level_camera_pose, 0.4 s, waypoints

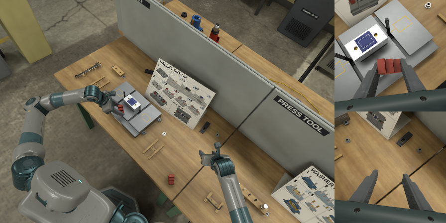R 325 1057 365, 0 85 53, 100 0 0, 60. L -171 1137 649, 48 87 14, 29 -1 -96, 48. Base. Camera 1239, 9 86 50, 99 -10 0
R581764341500585553600500500060 L457784412548587514529499404048 B500500500

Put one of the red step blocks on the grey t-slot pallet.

L444785446539587531561500421038
